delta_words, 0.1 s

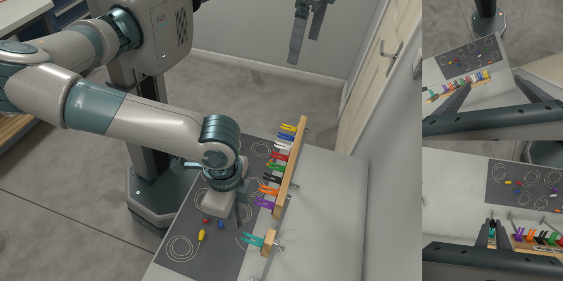R 48 613 305, 16 98 -7, 38 0 92, 16. L 234 408 698, 0 100 0, 55 0 83, 128. Camera 1697, -1 74 67, 100 1 0

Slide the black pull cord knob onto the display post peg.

R right 3 near 1 close 16 L right 0 tipaway 0
